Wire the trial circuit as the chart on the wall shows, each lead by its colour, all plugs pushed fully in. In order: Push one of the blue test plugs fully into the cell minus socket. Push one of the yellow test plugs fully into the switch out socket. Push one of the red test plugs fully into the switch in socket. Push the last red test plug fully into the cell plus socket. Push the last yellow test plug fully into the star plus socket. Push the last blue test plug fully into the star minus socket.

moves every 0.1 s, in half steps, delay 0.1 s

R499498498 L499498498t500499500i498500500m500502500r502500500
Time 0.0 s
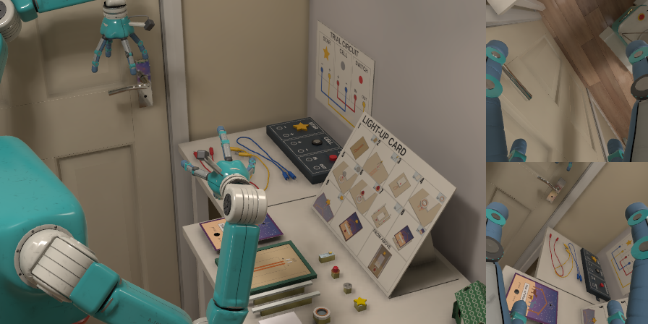C530 R487716620474512596596511524126t500427623i572500623m500572623r428500623e481776546 L418709742499600500556500417126t500573623i573500623m500427623r427500623e351670720

Lt500496500i495500501m500505501r505500501
Lt500479505i480500505m500520505r520500505
Lt500468506i480500504m500520504r520500504
L497496500t500468504i480500503m500520503r520500503
Lt500472500i480500501m500520501r520500501
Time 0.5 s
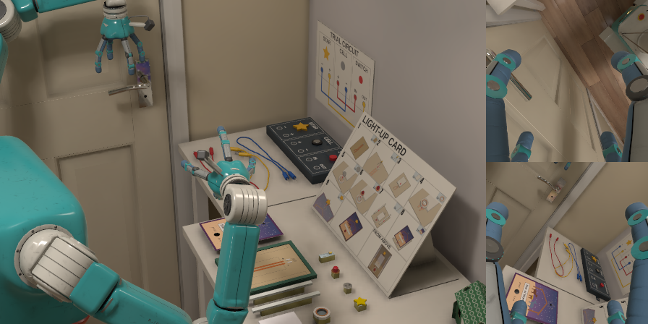C530 R487716620474512596596512524126t500427623i572500623m500572623r428500623e481776546 L418709742499600500556500417089t500548629i555500627m500445627r445500627e351670720

Lt500481498i480500500m500520500r520500500
Lt500487496i480500498m500520498r520500498
Lt500490495i481500497m500519497r519500497
Li482500496m500519495r518500496
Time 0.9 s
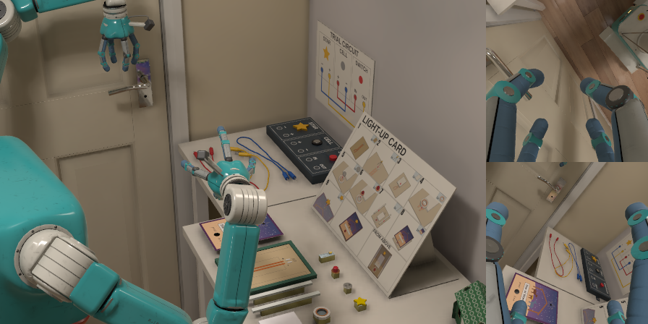C530 R487716620474512596596512524126t500427623i572500623m500572623r428500623e481776546 L418709742499600500556500417041t500523626i532500627m500468627r468500627e351670720

Lm500518494
Lm500518493
Lm500517491
Lm500516490
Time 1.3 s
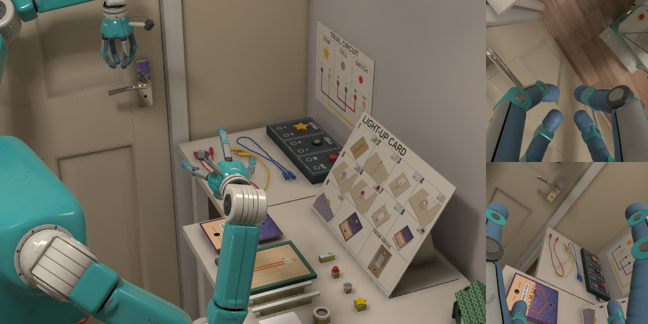C530 R487716620474512596596512524126t500427623i572500623m500572623r428500623e481776546 L418709742499600500556500417015t500518623i518500624m500490620r482500624e351670720

Lm500515489
Lm500514488
L498494497m500513487
Lm500512486
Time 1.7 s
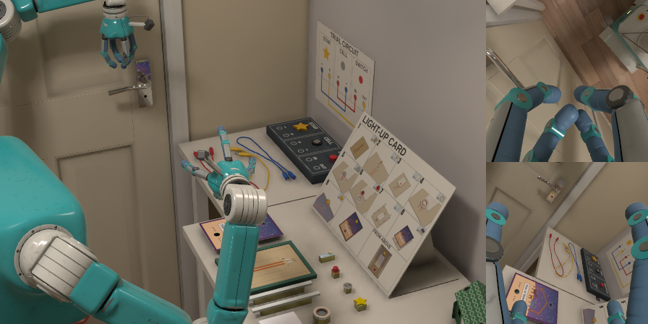C530 R487716620474512596596512524126t500427623i572500623m500572623r428500623e481776546 L417709742499600500556500417000t500518623i517500624m500508607r483500624e351670720

Lm500508488
Lm500505490
Lm500502492
R497494500 L497496500m500501493
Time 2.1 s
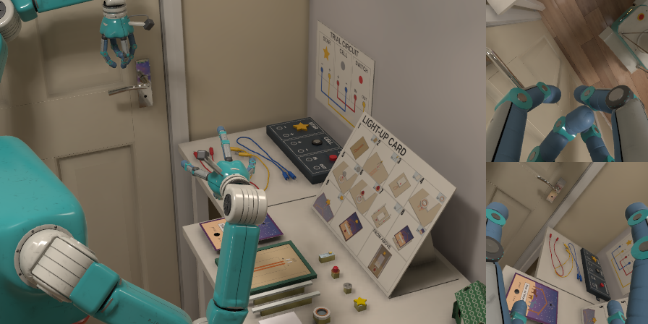C530 R487716620474512596596512524126t500427623i572500623m500572623r428500623e481776546 L417709742499600500556500417000t500518623i517500624m500518593r483500624e351670720

R497486500e503484483 L497488500m500500493e499506513
R497472500e503466466 L499472498m500500494e499504523
R498460497e501448460 L499458498m500500494e500494524
R498450497e503438463 L498448497m500499494e503484518
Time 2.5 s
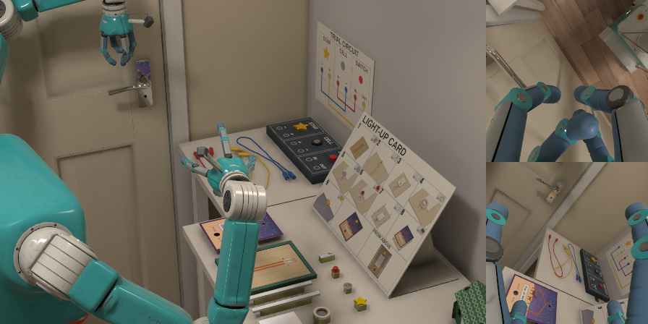C530 R487712620474512596596511524126t500427623i572500623m500572623r428500623e482769541 L417705742499600500556500417000t500518623i517500624m500518585r483500624e351670723

R499444498e505434469 L496442498e505480514
R500448500e504440478 L497448500e505478511
R499450498e502444482 L500452500m500500499e507476510
R499456498e498450484 L500456500e506476508
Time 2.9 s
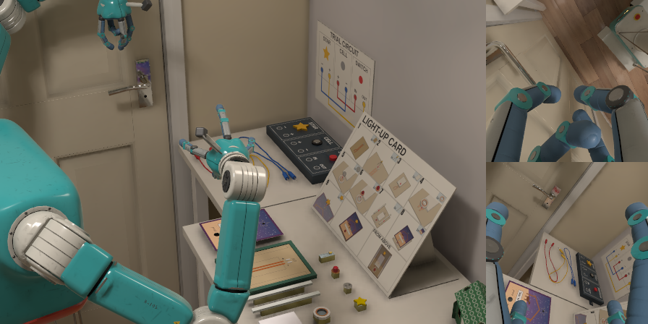C530 R487701620474512596596511524126t500427623i572500623m500572623r428500623e483756535 L417694742499600500556500417000t500518623i517500624m500517579r483500624e352665726

R499456498e498452484 L499456498e505474506
R497456500e498452484 L499458498e505474506
R499458498e498452484 L499460498e506476508
R500460500e497452482 L499460498e507480510
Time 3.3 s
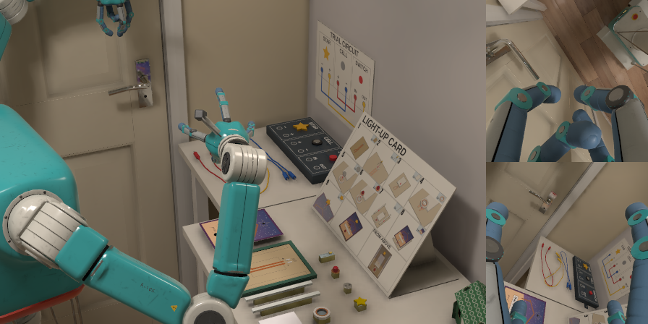C530 R486692620474512596596511524126t500427623i572500623m500572623r428500623e483745532 L417685742499600500556500417000t500518623i517500624m500517579r483500624e353660727

R500466500e495456479 L500466500e505482511
R499480498e493468480 L500480500e504492512
Re495486486 Le503502508
hold
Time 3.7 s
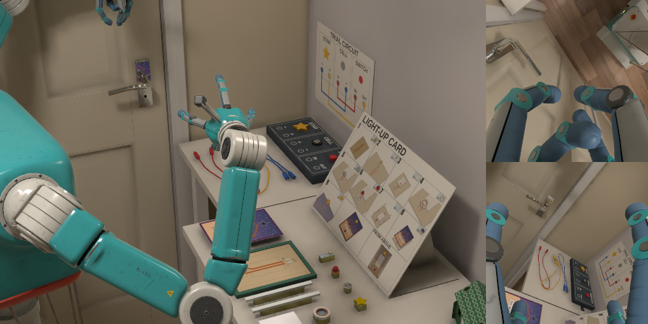C530 R487687620474512596596511524126t500427623i572500623m500572623r428500623e482738528 L417680742499600500556500417000t500518623i517500624m500517579r483500624e354658730

hold
hold
hold
B500500498
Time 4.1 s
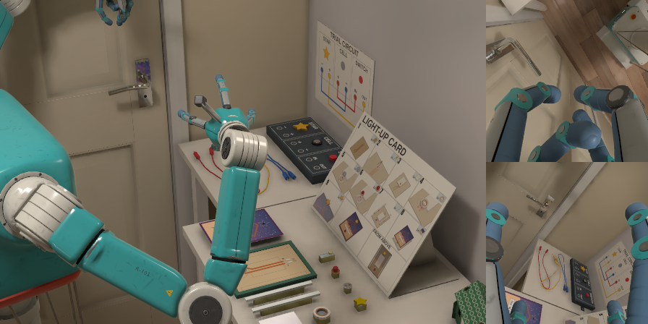C530 R487687620474512596596511524126t500427623i572500623m500572623r428500623e482738528 L417680742499600500556500417000t500518623i517500624m500517579r483500624e354658729

B500500490
B500500479
B500500467
L499496496500502500500 B500499457
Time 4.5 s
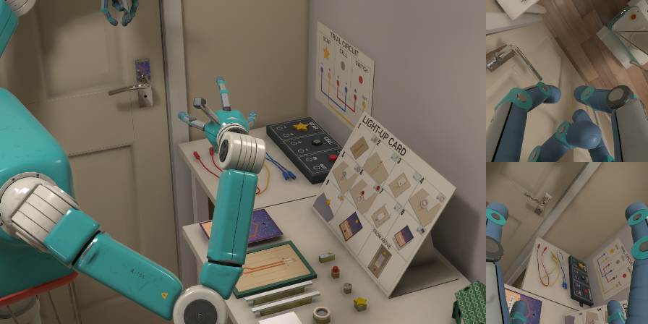C530 R487687615479512597597511520126t500427623i572500623m500572623r428500623e478738523 L424680740499600500552500415000t500518623i517500624m500517579r483500624e361658731

B500497448
R502498499 L503498500 B500496440
L503498500 B500494433
R500498497 B500492429
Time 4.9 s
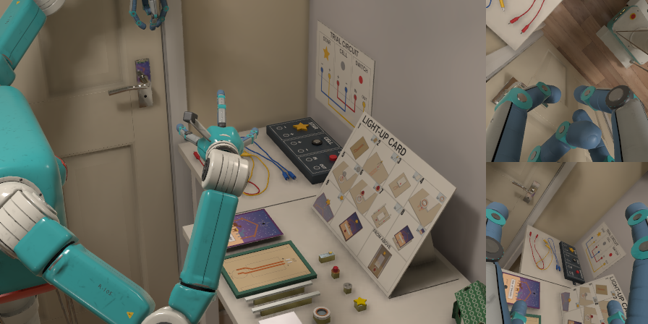C530 R487687596496512599599511503126t500427623i572500623m500572623r428500623e462738507 L447680730499600500536500407000t500518623i517500624m500517579r483500624e383658731

B500490425
L501498498 B500488422
B500485422
B500482424
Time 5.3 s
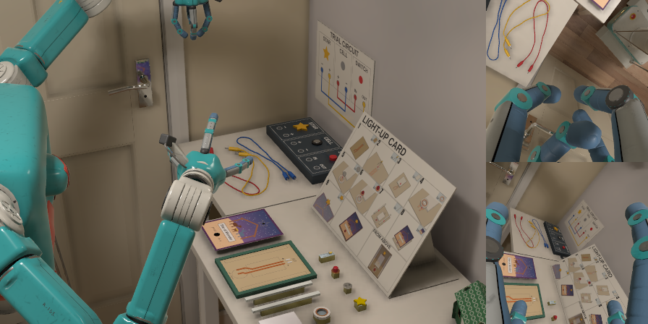C530 R483687570519512597597511480126t500427623i572500623m500572623r428500623e438738490 L475680710499600500513500401000t500518623i517500624m500517579r483500624e413658727

B501480427
B501477429
B502475434
B503473438
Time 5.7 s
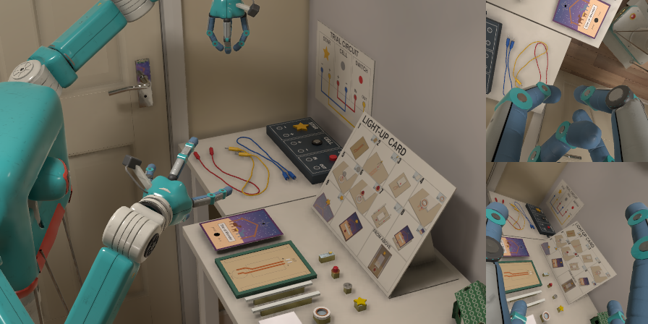C530 R473687550539512591591511460126t500427623i572500623m500572623r428500623e413738481 L494679688499600500493500400000t500518623i517500624m500517579r483500624e437658717

B505471445
B505469460
L500498502 B504467476
B503466487
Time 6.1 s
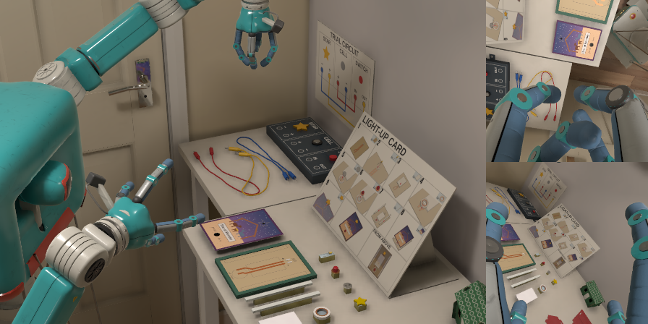C530 R467687536551512585584512447126t500427623i572500623m500572623r428500623e397738477 L507680670499600501478501402000t500518623i517500624m500517579r483500624e454658707

R493494505 B503466487
B505465494
L498498500 B514465506
R504498500 B527465526
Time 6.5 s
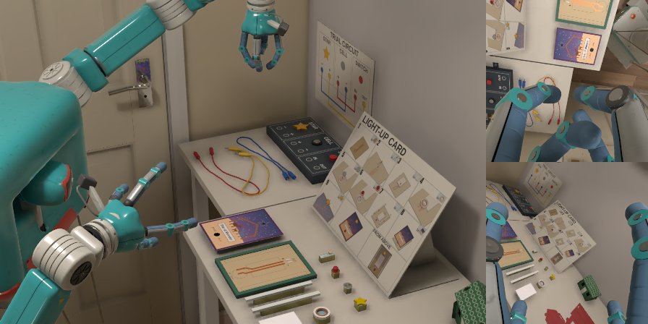C530 R464686532555511582582511444126t500427623i572500623m500572623r428500623e393738475 L511679664500600501474501403000t500518623i517500624m500517579r483500624e461658704

L508502503500498500500 B539466544
L508502501 B549468558
R502500502 L500498502 B557470566
R500498502 B562473569
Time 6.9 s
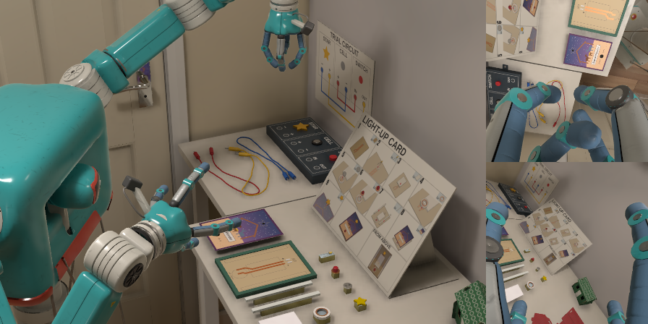C530 R489687534550512586586511449126t500427623i572500623m500572623r428500623e421738472 L525679669500600501481501402000t500518623i517500624m500517579r483500624e472658705

B562475571
L500498502 B561478570
B556480564
L496496501 B548482558
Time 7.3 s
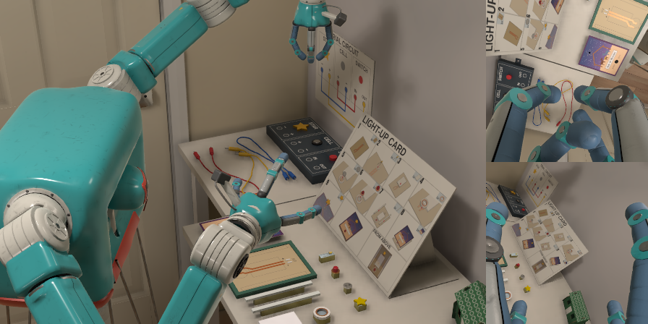C530 R521687542539512591591511460126t500427623i572500623m500572623r428500623e460738473 L541680681499600501493500400000t500518623i517500624m500517579r483500624e483658710

B537483550
B524484541
L490494499
hold
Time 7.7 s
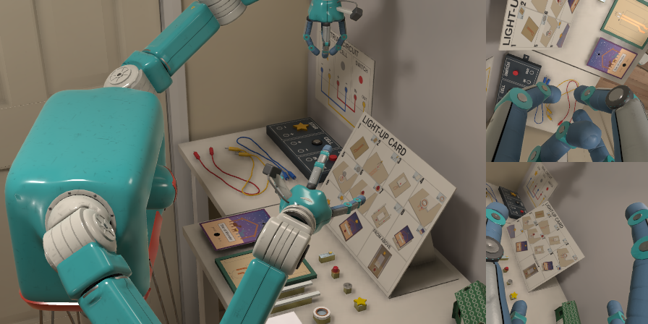C530 R534687549531512594594511468126t500427623i572500623m500572623r428500623e479738475 L543680689499600501502501400000t500518623i517500624m500517579r483500624e482658714

L496496500
R499498497
hold
L499498502
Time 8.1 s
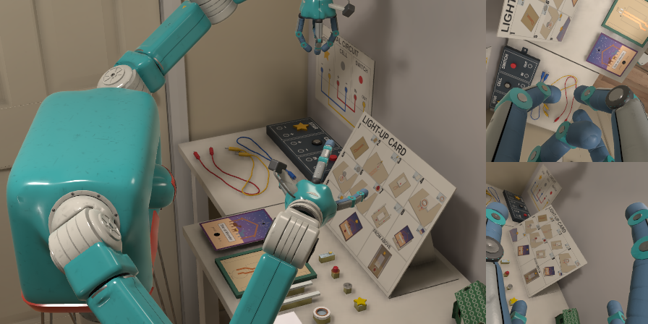C530 R534687550530512595594511469126t500427623i572500623m500572623r428500623e481738476 L542680690499600501503501400000t500518623i517500624m500517579r483500624e481658714

hold
hold
hold
R498498499
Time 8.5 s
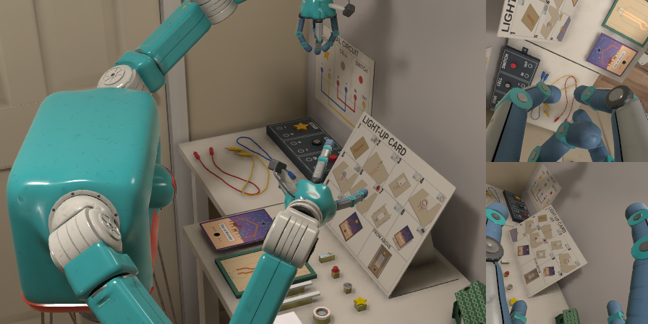C530 R534687550530512595594511469126t500427623i572500623m500572623r428500623e481738476 L541680690499600501503501400000t500518623i517500624m500517579r483500624e481658714

B500500500
L497498497498500499500
L495500491494498500500
L500506489487498499500
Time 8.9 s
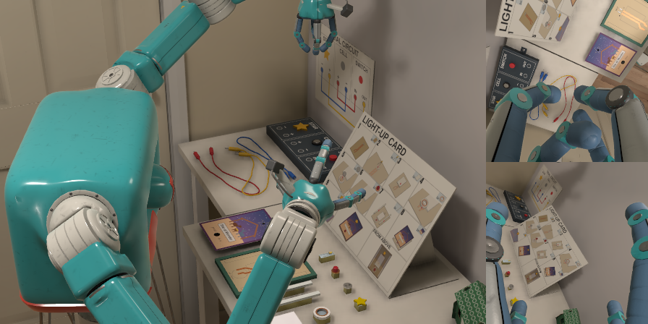C530 R533687550530512595594511469126t500427623i572500623m500572623r428500623e480738475 L540680689500600499503499400000t500518623i517500624m500517579r483500624e481658714

L505512483480496501500
R499496502 L499510476477494499500
L495508468470492499500
L495508464463490501500
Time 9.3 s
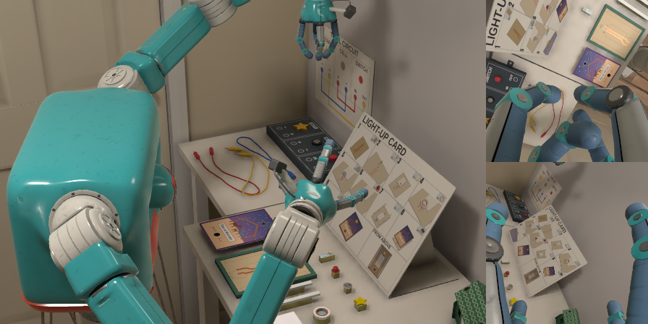C530 R534687550530512595594511469126t500427623i572500623m500572623r428500623e481738476 L541682684500598482507482402000t500518623i517500624m500517579r483500624e481661717

L496506460457488505500
L494500455452486507500
L490490453447482509500
L488478454444478512500
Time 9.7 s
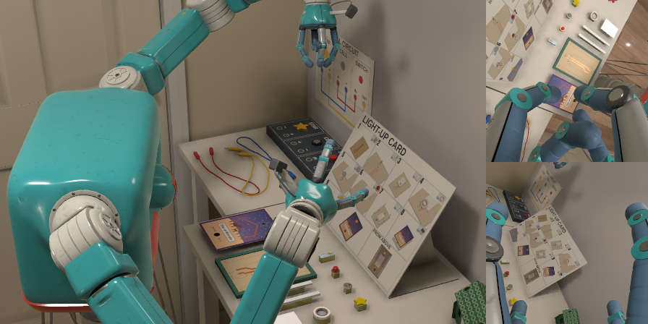C530 R534687550530512595594511469126t500427623i572500623m500572623r428500623e481738476 L541683674500586450519450415000t500518623i517500624m500517579r483500624e479667722

L488466459440476517500
L488454465435474522500
L488442471431472529500
L488428482428470534500
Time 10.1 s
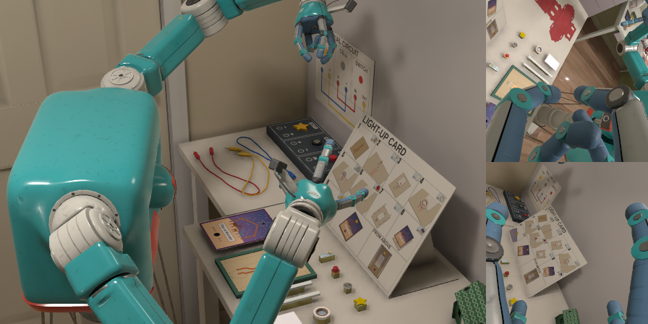C530 R534687550530512595594511469126t500427623i572500623m500572623r428500623e481738476 L539673665503554416542423452000t500518623i517500624m500517579r483500624e474673728

L491418496426470540500e466534532
L494410510423470547500e464536531
L498408527424474552500e459530529
L502406544422476557500e457520526
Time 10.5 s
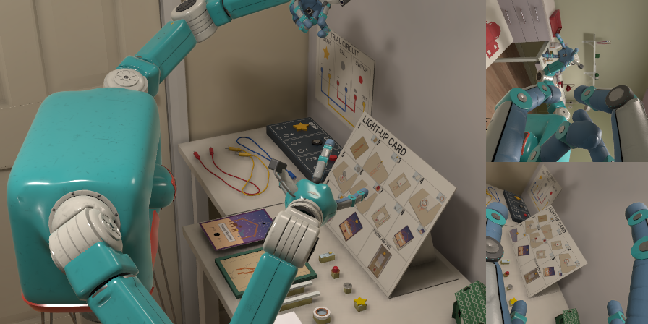C530 R534687550530512595594511469126t500427623i572500623m500572623r428500623e481738476 L538654666514505401572431506000t500518623i517500624m500517579r483500624e466679734

L507410559421478564500e454516525
L511420569420482567500e450516523
L518430580421486570500e451512520
L523446584423490571500e453506516
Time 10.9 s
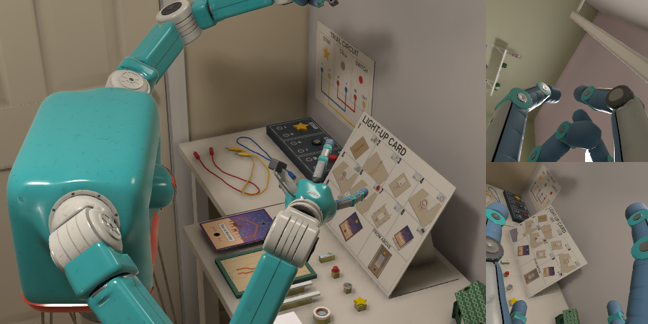C530 R534687550530512595594511469126t500427623i572500623m500572623r428500623e481738476 L541636681536462415589489543000t500518623i517500624m500517579r483500624e456682739

R498498499 L525462585422492572500e454504514
L526482581421496574500
L526500577422498577500
L527518567424500578500
